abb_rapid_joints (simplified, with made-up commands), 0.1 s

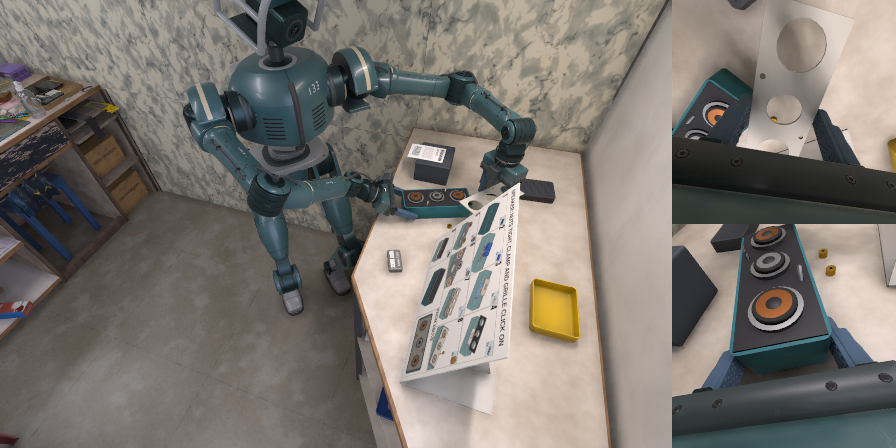R joints 81 -11 -121 97 -1 -42 -80, 330 267 17, 36 81 -47, 91 -41 0, 80. L joints 60 69 -53 88 82 -97 -69, 459 448 93, 1 -5 -100, 99 10 0, 69. Torso joints 341. Base. Camera 987 -227 830, -63 23 -74, 40 91 -6
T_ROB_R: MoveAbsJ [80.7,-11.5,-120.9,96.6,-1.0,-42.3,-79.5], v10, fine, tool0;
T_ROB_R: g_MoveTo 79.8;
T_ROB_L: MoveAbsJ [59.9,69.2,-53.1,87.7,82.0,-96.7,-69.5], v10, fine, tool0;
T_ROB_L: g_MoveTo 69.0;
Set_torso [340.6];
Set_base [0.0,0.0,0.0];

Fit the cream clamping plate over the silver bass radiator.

T_ROB_R: MoveAbsJ [80.8,-11.5,-120.7,96.7,-0.9,-42.3,-79.5], v10, fine, tool0;
T_ROB_R: g_MoveTo 69.9;
T_ROB_L: MoveAbsJ [62.4,73.3,-55.5,100.2,85.4,-98.2,-69.9], v500, fine, tool0;
T_ROB_L: g_MoveTo 63.1;
Set_torso [339.0];
Set_base [0.0,-0.1,0.0];
